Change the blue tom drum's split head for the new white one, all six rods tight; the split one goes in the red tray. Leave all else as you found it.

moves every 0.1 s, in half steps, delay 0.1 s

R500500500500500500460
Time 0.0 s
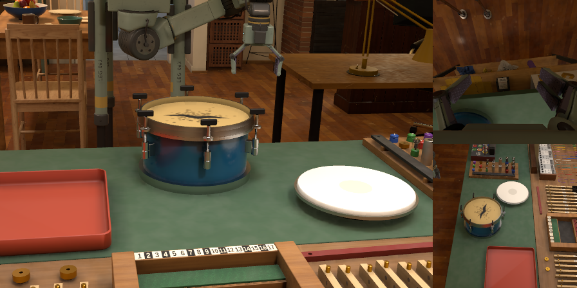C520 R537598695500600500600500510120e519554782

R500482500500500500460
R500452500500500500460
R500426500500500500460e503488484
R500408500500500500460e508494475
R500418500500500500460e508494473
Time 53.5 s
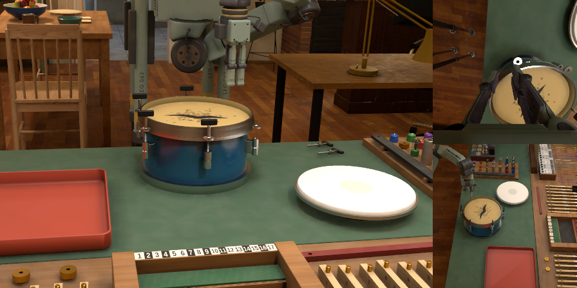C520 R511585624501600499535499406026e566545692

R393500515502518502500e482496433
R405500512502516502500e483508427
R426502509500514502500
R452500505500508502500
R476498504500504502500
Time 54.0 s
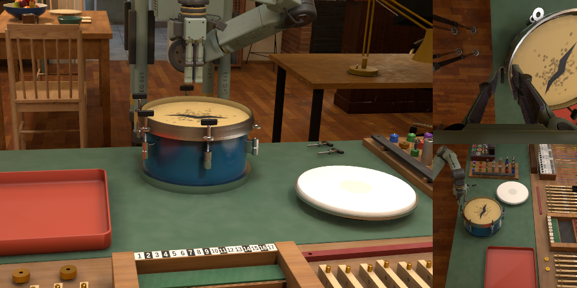C520 R489585627501600500522500402026e561544677

hold
hold
hold
hold
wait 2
R500518502500500500497
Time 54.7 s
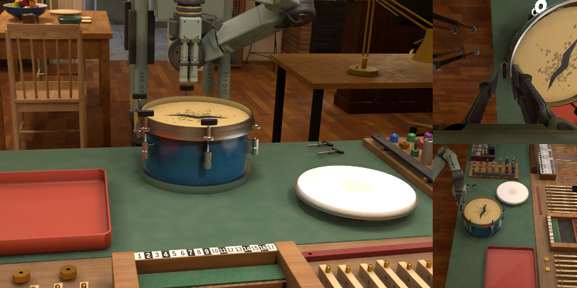C520 R488585627500600500521500402026e561544677

R498534502
R500538502
R500530500
R500516500
hold
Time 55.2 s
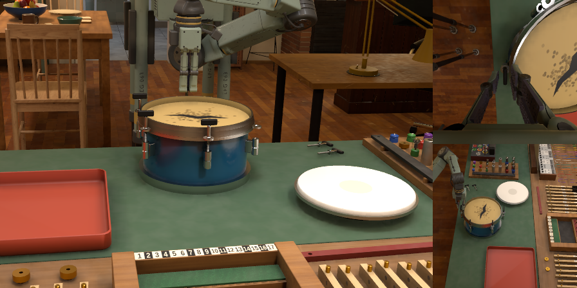C520 R488592627500600500521500402023e562548676

hold
R500500500500500500477
hold
hold
hold
hold
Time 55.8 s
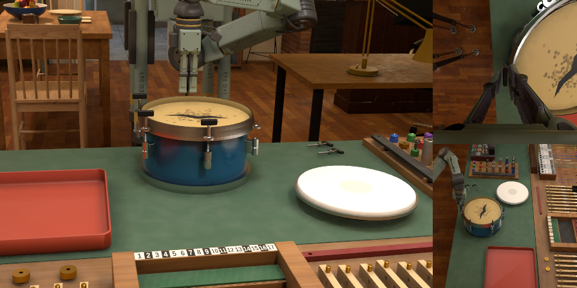C520 R488592627500600500521500402008e562548676

hold
hold
hold
hold
hold
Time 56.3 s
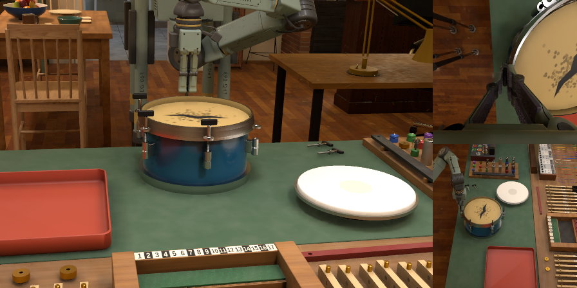C520 R488592627500600500521500402007e562548676

R500500500500476500500
R500500500500434500500e498492506
R500500500500398500500e500498502
R500500500500386500500e502502498
R500500500500386500500e504508496
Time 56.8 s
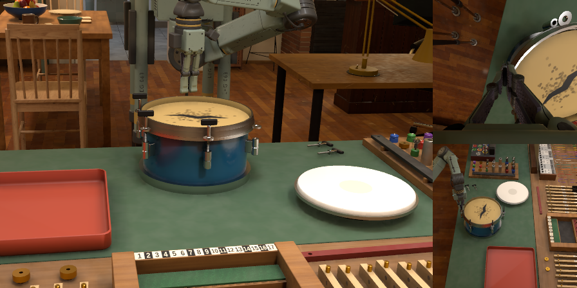C520 R488592627500600500566500425007e562547677

R500500500500384500500e502506496
R500500500500388500500e500500502
R500500500500388500500e500498502
R500500500500388500500e502502500
R500500500500388500500e502500502
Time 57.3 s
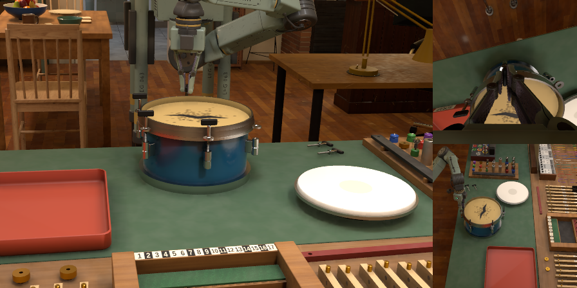C520 R488592627500600500598500517007e562547676

R500500500500384500500e500496504
R500500500500384500500e500496504
R500500500500412500500
R500500500500454500500
Re500500502
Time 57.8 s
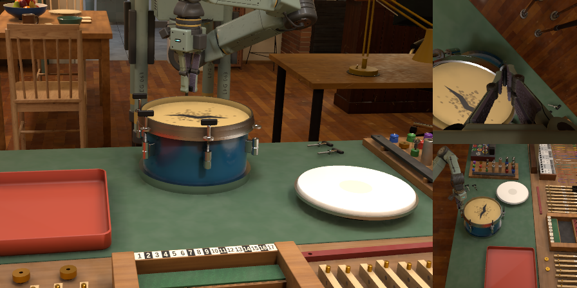C520 R488592627500600500547500588007e562545678

hold
hold
R500500500498500500540
R500500500500500500540
R500500500500500500540
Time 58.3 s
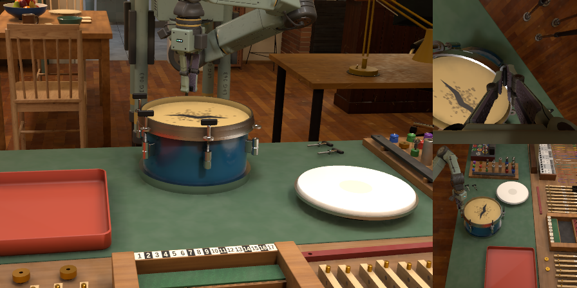C520 R488592627500600500545500589010e562546678

hold
hold
hold
hold
hold
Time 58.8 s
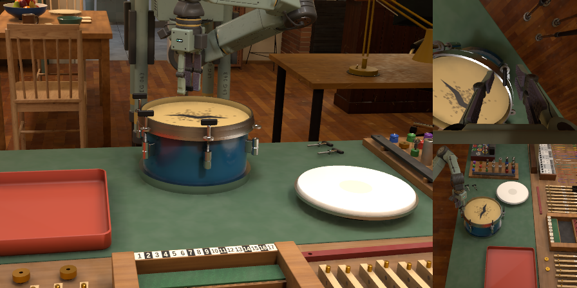C520 R488592627500600500545500589048e562546678

R512500501500504500500
R536500502500508500500
R545500507500512500500
R535500514500514500500
R524500524500514500500
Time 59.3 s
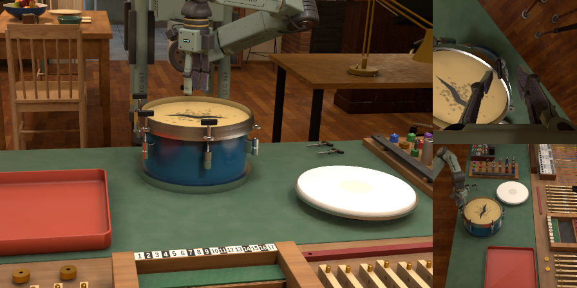C520 R495592628500600500551500586048e566551682

R524502534500512500500
R518502537502514498500
R502500528502514498500
R479500523500514500500
R460500531500514500500
